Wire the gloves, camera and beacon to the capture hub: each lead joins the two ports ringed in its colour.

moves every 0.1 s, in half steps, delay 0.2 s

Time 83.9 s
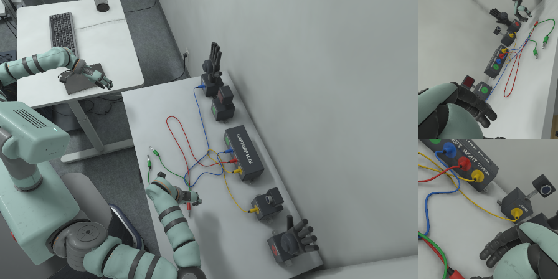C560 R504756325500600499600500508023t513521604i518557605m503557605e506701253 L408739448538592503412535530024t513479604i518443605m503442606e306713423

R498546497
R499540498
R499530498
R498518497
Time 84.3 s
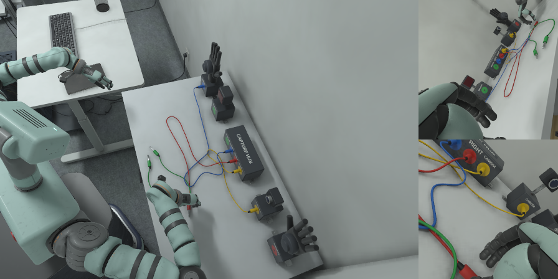C560 R504765325500600500600500508023t513521604i518557605m503557605e506707254 L408740448538592503412535530024t513479604i518443605m503442606e306713423

R499510498
hold
hold
hold
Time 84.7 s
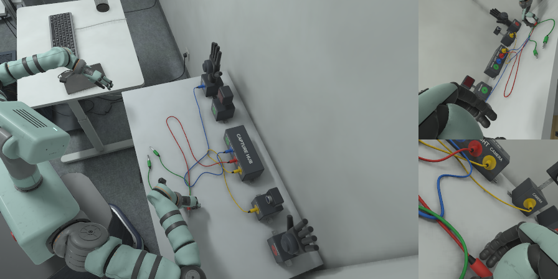C560 R504769325500600500600500508023t512521604i518557605m503557605e506709254 L407739448538592503412535530024t513479604i518443605m503442606e306713423

Rt500505500i500496500m500495500
R499500498501500502500
Ri500496500m500495500
Rt501505500i500496500m500495500
Rt500505500i500496500m500495500
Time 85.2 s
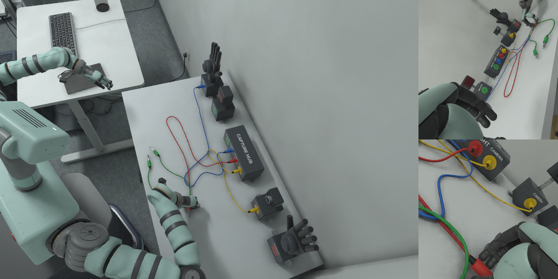C560 R504769325499600500600501508017t512524605i518554605m503553605e506709254 L407740448538592503412535530024t513479604i518443605m503442606e306713423

Rt500506500i500495500m500495500
R501500497t500502500i500495500m500499500
Rt500504499i500499500m500499499
R499494498t501511496i500496498m500497498
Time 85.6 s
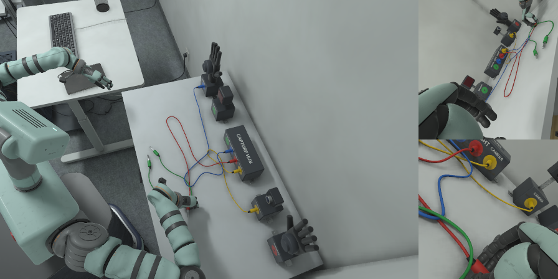C560 R504769325499600500600501508011t512525605i518550606m503549606e506708254 L407740448538592503412535530024t513479604i518443605m503442606e306713423

R500484496499500498500t502519493i499492496m500494497
R504472495498498501500t502522492i499488495m501492497
R507464491496494505500t502520493i499487495
R520466483491484512500m501492496
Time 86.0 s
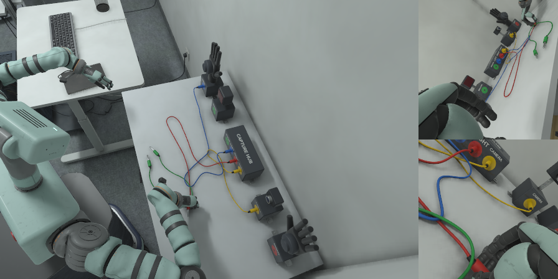C560 R504767324500600500600500509008t513528604i518550605m503549605e506706253 L408740448538592503411535530024t513479604i518443605m503442606e306713423

R536472474483474519500m500491496
R550480466479466527500
R557484462477460532500
R558486461475458533500
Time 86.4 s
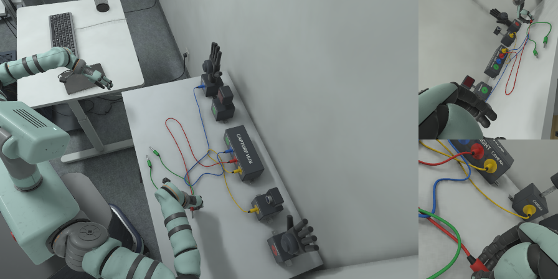C560 R510760320489599489596514523008t513528605i518549605m504549605e502698245 L407739448538592503412535530024t513479604i518443605m503442606e306713423

R558486461474456531500
R556488460473456532500
R556488460473456532500
R556490460473456530500
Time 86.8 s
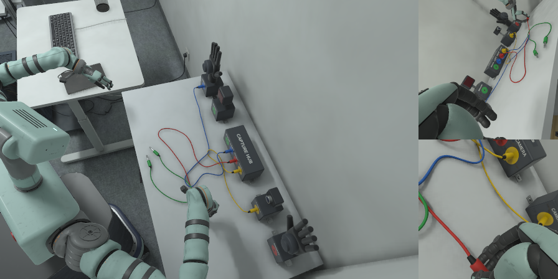C560 R522758311471589465578543546008t513528605i518549605m503548605e501697244 L408739448538592503412535530024t513479604i518443605m503442606e306713423

R555492459474456527500
R556494458474452522500
R557500455475448517500
R559504454477446509500
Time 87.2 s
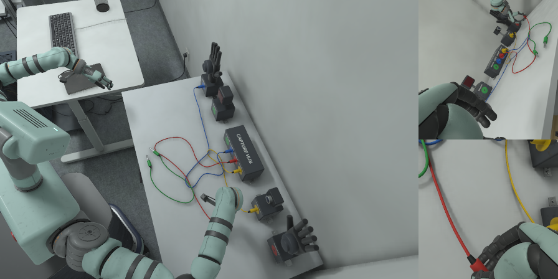C560 R535755301469572438547568556008t513528605i518549605m503548605e505701251 L408739448538592503411535530024t513479604i518443605m503442606e306713423

R558506452478444506500
R558506449477442504500
R560506448479442503500
R559506451480444505500
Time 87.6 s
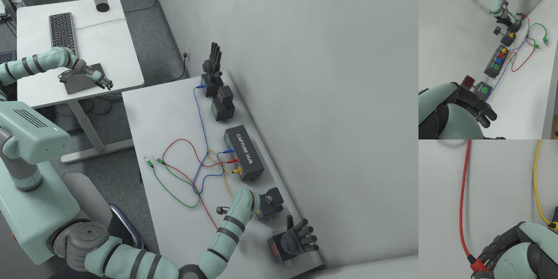C560 R549757290493558419516581556008t513528605i518549605m503548606e506705255 L408739448538592503411535530024t513479604i518443605m503442606e306713423

R556510453480448505500
R551512465483458503500
R545512478488468500500
R532512491493482500500t501520492
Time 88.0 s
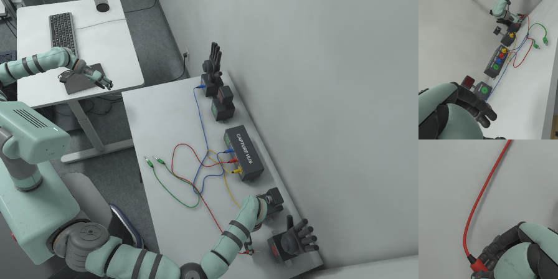C560 R563759279524546415491589545008t513528605i518549605m503548606e507709256 L408739448538592503411535530024t513479604i518443605m503442606e306713423

R518508499
R507502500
R500498500
hold
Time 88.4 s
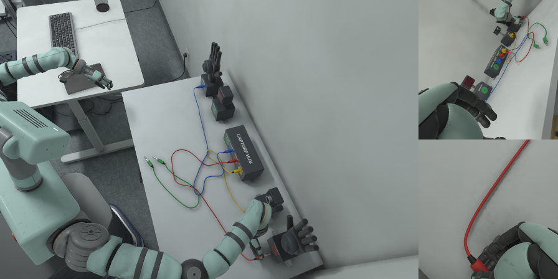C560 R570761278533543416485590540008t513528604i518549605m503549606e507712259 L408739448538592503411535530024t513479604i518443605m503442606e306713423

hold
R502498503500498500500
R507500508499498503500
R512500509498498504500t500519493
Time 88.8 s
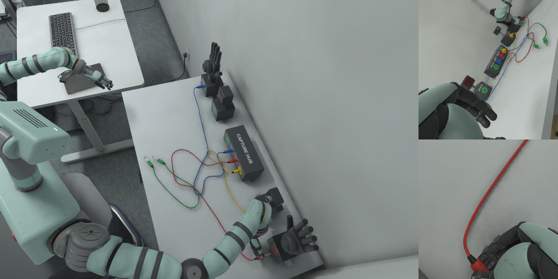C560 R570761278533543416486590540008t513528604i518549605m503549606e507712259 L408739448538592503411535530024t513479604i518443605m503442606e306713423

R516498507499498503500
R516496507
R516496507500500500500
R515496505
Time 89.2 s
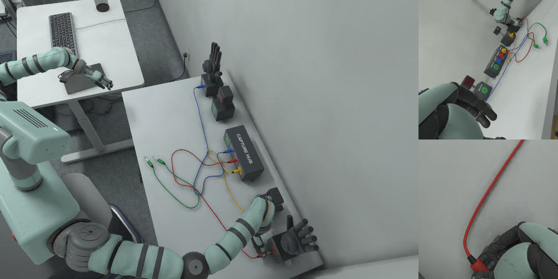C560 R573762280533543416483590539008t512528605i518549605m503549606e508714265 L408740448538592503411535530024t513479604i518443605m503442606e306713423

R514498504
R512496505
R509496504
hold
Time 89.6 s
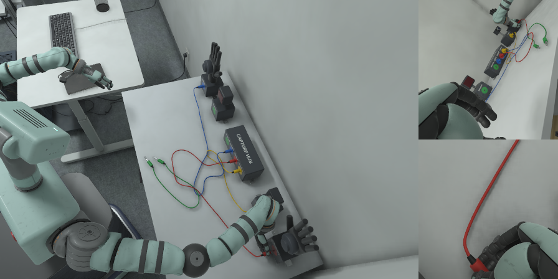C560 R577762281533543416483590539008t513528605i518549605m503549606e509715271 L407739448538592503412535530024t513479604i518443605m503442606e306713423

hold
hold
Rt500510497i500494498m500496498
R497498499502498496500t500499500i500499500m500499500
R496498498505498488500i500501500m500501500
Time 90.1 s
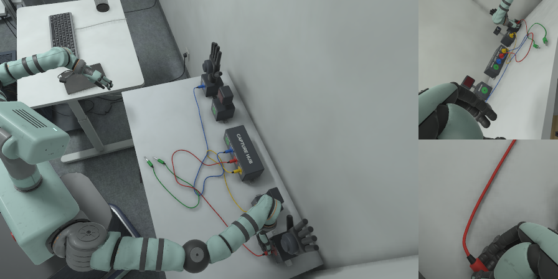C560 R578762282533543416483590539008t513528605i518549605m503549606e509715272 L407739448538592503412535530024t513479604i518443605m503442606e306713423

R495498496509498481500t500499500i500502500m500502500
R492498495513496474500t500499500i500503500m500503500
R487498494515496470500t500498500i500503500m500503500
R483496491515496475500t500497499i500504500m500505499
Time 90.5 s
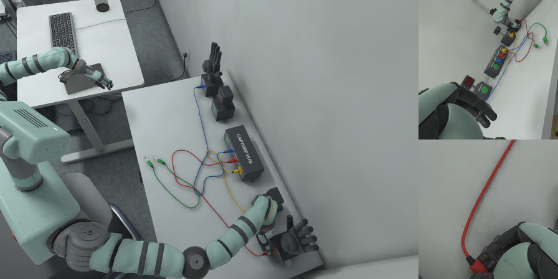C560 R577762282539543419492590543013t513525605i518551605m503551606e508714261 L408740448538592503411535530024t513479604i518443605m503442606e306713423

R483496491512496481500
R483496491509498483500t500499500
R486496492507498484500
R491496493506498490500t500501500
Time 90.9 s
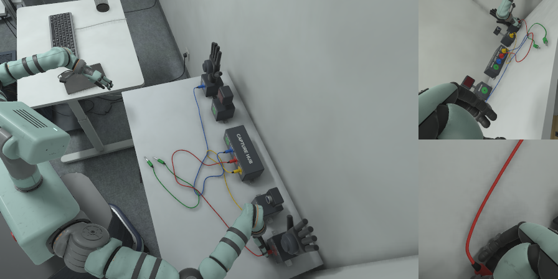C560 R574762280550542424507585552020t513522604i518555605m503555605e504710249 L408739448538592503412535530024t513479604i518443605m503442606e306713423

hold
hold
hold
Rt500502500i499497500m500498500
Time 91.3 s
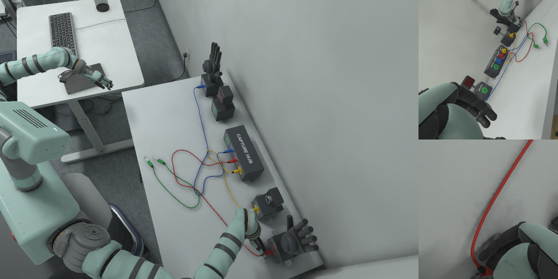C560 R573761280553541426512583554020t513523604i518555605m503556605e503709246 L408739448538592503411535530024t513479604i518443605m503442606e306713423

R499496498498502501500t500505500i499495500m500495500
Ri500495500
R499496498500500500500t500504500i500495500m500501500
Rt500504500i500495500
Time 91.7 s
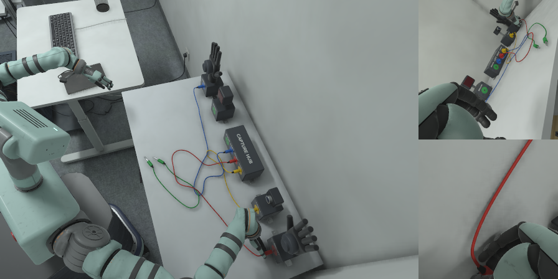C560 R573761280552541425512584554014t513526604i517552605m503554605e503709247 L408739448538592503411535530024t513479604i518443605m503442606e306713423

Rt500504500i500495500
R502496499t500504500i500494500
R508496502
R512496505t501513495i499490495m501495498
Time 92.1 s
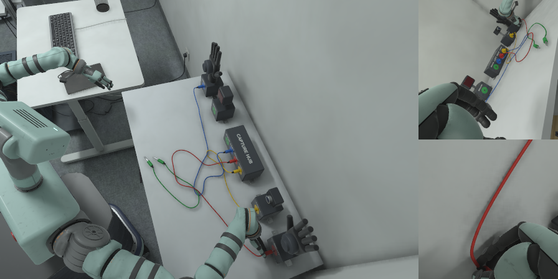C560 R573761280552541425512583554008t513530605i518547606m503556605e503709247 L408739448538592503411535530024t513479604i518443605m503442606e306713423

R516496504t503527486i498482489m501490496
R522496506t504536477i498476484m501487494e508504521
R524496509t504535478i497475485
Ri497476486m500487495
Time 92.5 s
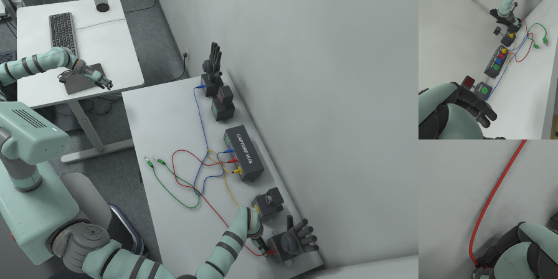C560 R576761280552541425512584554004t515533604i519544605m504554604e504710250 L407739448538592503412535530024t513479604i518443605m503442606e306713423

Rt503533479
R506494506
hold
Rt503533480i497477487
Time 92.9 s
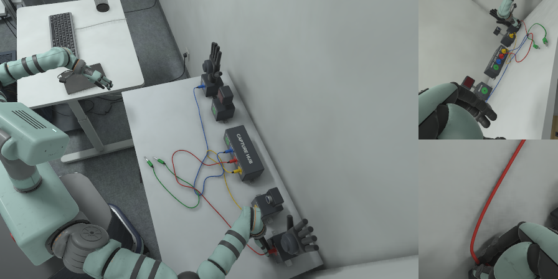C560 R577762280552541425511584553002t516533604i518543605m504553604e505711251 L407739448538592503412535530024t513479604i518443605m503442606e307713424

R503494505t501524487i498485492m500491497
R498494504t498505497i499501498m499498500 L502500499
R494494501t497490501i501512501m499503501 L508500490499494503500
R491494501502500499500t498489501i500514501m499504501 L517500478498488508500
R488490503t498489501i500513501 L532502460497482515500
R486486504t499494500i499505500 L546504445497474523500
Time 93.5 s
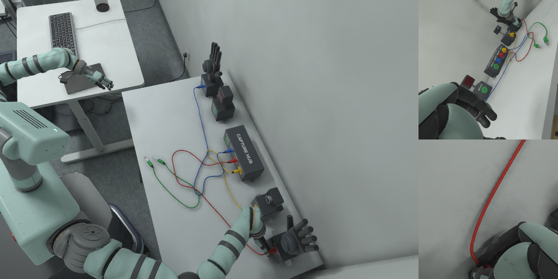C560 R577761281553541425511584554012t514528604i518550605m503555605e504710249 L409740446536593504410534527024t513479604i518443605m503442606e307710424

R482484506t500498500 L546504440495472524500e549434524
R478482510t500501500i500499500 L542502445496472521500
R467476519504500502500t500501500 L546504445496472521500
R456470531509498504500i500499500 L552504442495468524500
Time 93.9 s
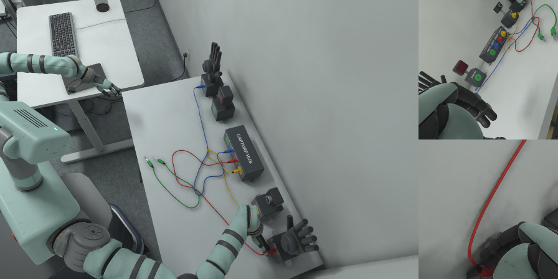C560 R574759282553541426512583554024t513521604i518558605m503558605e504708248 L418742435519598506402518509024t513479604i518443605m503442606e316697429

R445468541517498509500 L557504439495466524500
R434468553527496514500 L562502436496464525500
R426466560533494517500 L561502434496466525500
R424466564536494518500 L557504436498466520500
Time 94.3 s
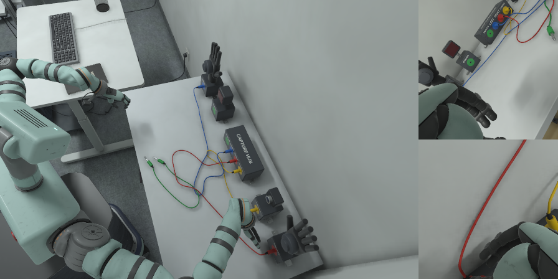C560 R563754291552551431507578562023t513522604i518557605m503558605e503703245 L430744422499600505401500484024t513479604i518443605m503442606e341709439

R423466566536494518500 L553506436498466513500
R423464566537494520500m500499500 L553508436500468504500
R422466565537494520500 L551512437501468497500
R422470565538494517500 L551512437500468493500
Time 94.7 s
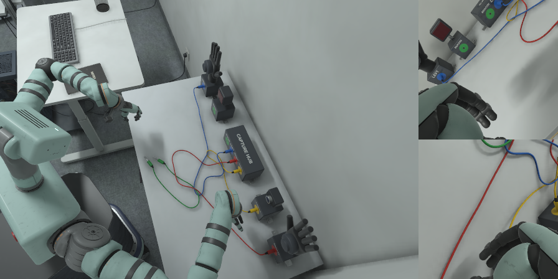C560 R547747306547573450494559581023t513522604i518557605m503558605e501698242 L443746407484599501410486460024t513479604i518443605m503442606e370707439

R421472567541492518500 L553512436501468490500
R421474567541492518500 L550514436503468489500e594498459
R421476567540494516500 L550514436503468489500e590496452
R421478567540494516500 L551512437503468489500e588490444
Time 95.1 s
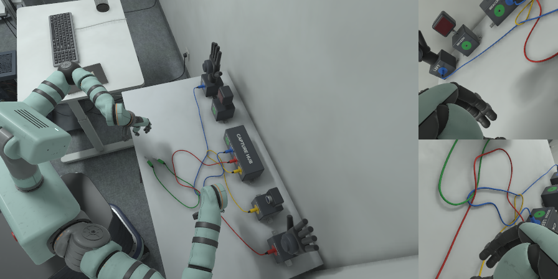C560 R529742322538589476484532593022t513522604i518557605m503557605e499697240 L455750393489599499422491439024t513479604i518443605m503442606e391705431

R423478566539492514500 L550512438503470489500
R425480563537492515500 L546512440501470490500
R436482554531494514500 L538508450500476493500
R455486538524496509500 L526504466501484495500
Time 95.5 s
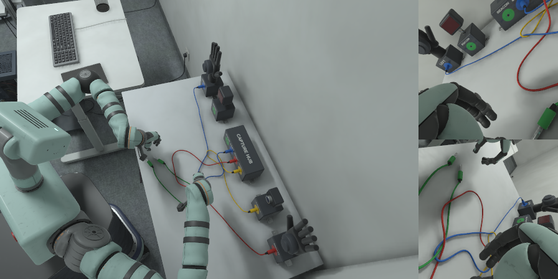C560 R513738337529596505477502597022t513522604i518557605m503557605e500699241 L467754379496600500438497421024t513479604i518443605m503442606e410701417

R472490523515498505500 L514502480500490496500
hold
R495496503 L497496499
hold
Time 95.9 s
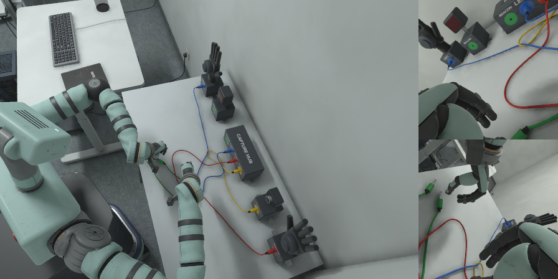C560 R504736345523595519475487596022t513522604i518557605m503557605e501701242 L473755372499600500448500415024t513479604i518443605m503442606e416700411

hold
hold
hold
R496496500
L496496500
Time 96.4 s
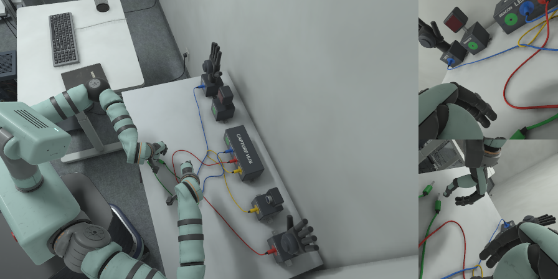C560 R504736345523595519475486596022t513522604i518557605m503557605e501702242 L473755372499600500447500415024t513479604i518443605m503442606e416700411

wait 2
L498508501
L498524501502498499500
L497538502e502540499
L498546504501498497500
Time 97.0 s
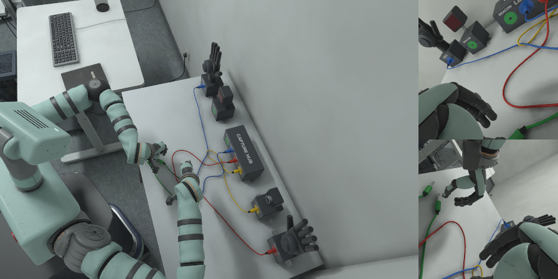C560 R504736345523595519475486596022t513522604i518557605m503557605e501702242 L473758372500600500448500415024t513479604i518443605m503442606e416702411

L498542504
L497530502
L497518499
L497510499
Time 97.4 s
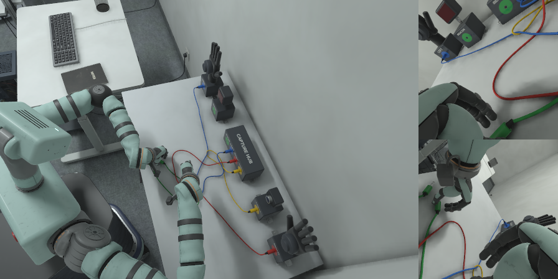C560 R504736345523595519475487596022t513522604i518557605m503557605e501702242 L473767373500600501449501414024t513479604i518443605m503442606e416710411

hold
hold
hold
L497500499495498503500t500496500i500504500m500506500
L498498501491500505500
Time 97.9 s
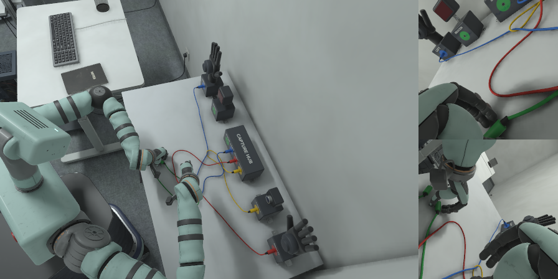C560 R504736345523595519475486596022t513522604i518557605m503557605e501702242 L473769373501600501449501414023t513479604i518443605m503443605e416711411

L497498502493500504500t500496500i500504500
L496498500t500496500i500505500m500505500
Li500505500m500505500
Lt500496500i500505500m500506500
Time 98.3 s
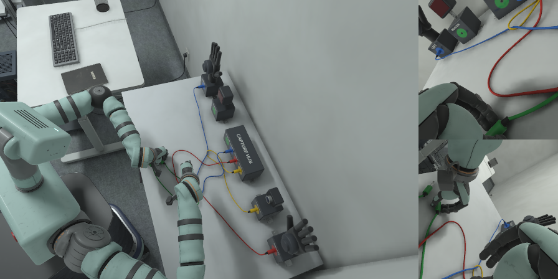C560 R504736345523595519475487596022t513522604i518557605m503557605e501702242 L473768373498600497449496414015t513475604i518446605m503448605e415711412

Lt500501500i500505500m500500499
Lt500496499i500502499m500502499
L497492499502500499500t501487496i500506497m500504498
L496482498503500498500t502480493i499510496m501506498
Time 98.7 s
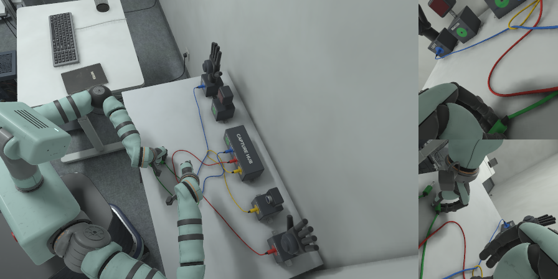C560 R504736345523595519475486596022t513522604i518557605m503557605e501702242 L473768373498600496449496414011t513475605i518451606m503451605e415711412

L497462499502500499500t502480493i499511496m501507497
L498446501498500501500m501508497
L496440500i500512495
L496440500e496468505
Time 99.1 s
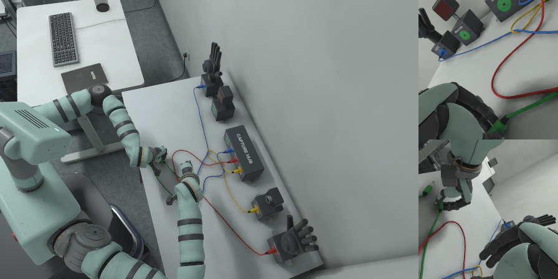C560 R504736345523595519475486596022t513522604i518557605m503557605e501702242 L473763373499600498449497414008t513472604i517451605m504451606e415705412

L497452499m500508496
L499468498
L497484499
L498492501
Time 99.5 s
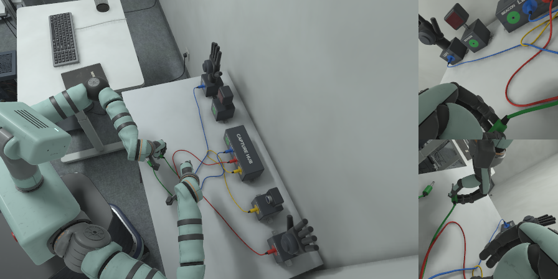C560 R504736345523595519475486596022t513522604i518557605m503557605e501702242 L473752373498600497449497414008t513472604i519451605m504452606e415698412

hold
hold
B501501499
B505505492
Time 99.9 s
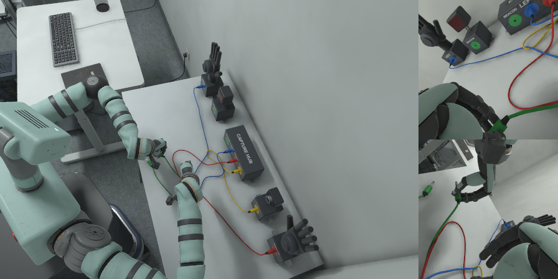C560 R504736345523595519475486596022t513522604i518557605m503557605e501702242 L473751373498600497449497414008t513473604i519451605m504452606e415698412

R497498502 B513514479
B523524465
B531532452
B537537444
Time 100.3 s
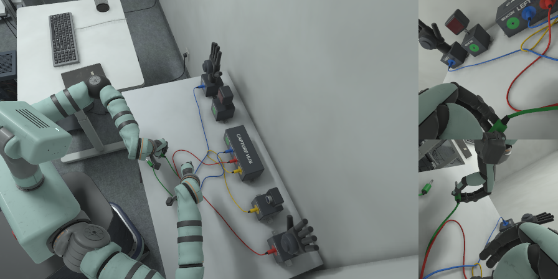C560 R506736344524595519479486597022t513522604i518557605m503557605e498702243 L476751373498600498445497416008t513473604i519451605m504452606e421698418

B541541438
L498496497 B542542437
B540539439
B536535445
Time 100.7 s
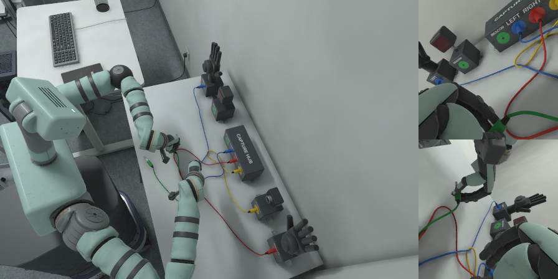C560 R513736345526595514497487599022t513522604i518557605m503557605e486702246 L489751379498600497431496427008t513473604i519451605m504452606e444698432

B529530455
B521522467
B512512482
hold
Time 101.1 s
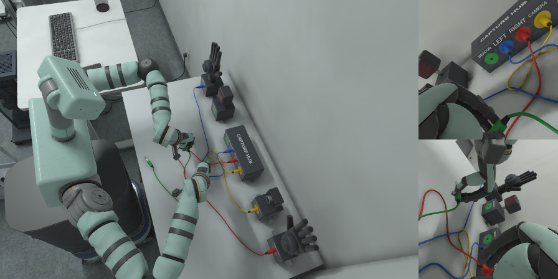C560 R520737344528596509513487598022t513522604i518557605m503557605e478701249 L502751382497600498421496439008t513473604i519451605m504452606e463698439

hold
hold
hold
hold
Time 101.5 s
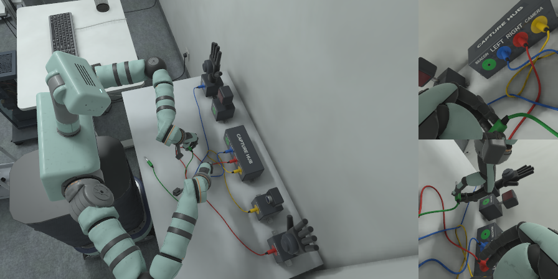C560 R520736343529595509514486598022t513522604i518557605m503557605e477701249 L503751381497600498420497441008t513473604i519451605m504452606e465698439

hold
hold
hold
hold
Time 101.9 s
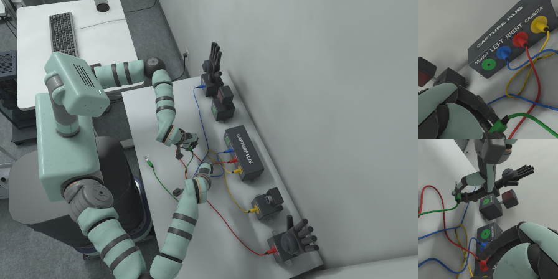C560 R521736344528595509514487598022t513522604i518557605m503557605e478702250 L503751381497600498420496441008t513473604i519451605m504452606e465698440

hold
L502498503502508499500
L506498506502518496500
L511498507504532495500
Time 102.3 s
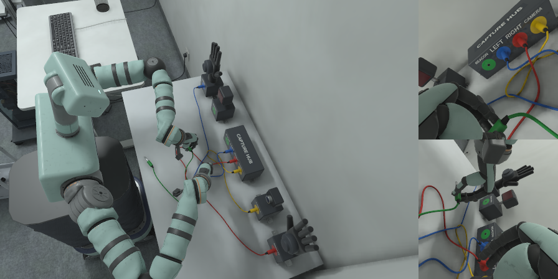C560 R521736343528595509514486598022t513522604i518557605m503557605e478702250 L503751381497600498419497441008t513473604i519451605m504452606e465699440

L516500507506546494500t503480492i498510496
L519500509508552493500
L519500509508554493500
L519500509507556491500
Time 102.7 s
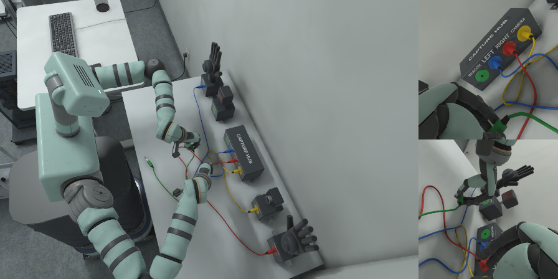C560 R521736343528595509514486598022t513522604i518557605m503557605e478702250 L507751382501600503406502466008t514472604i517451605m504452605e462708447

L520500511507556491500t501482493i500512496
L520500511508556493500
L520502511506556494500
L520504511505556497500
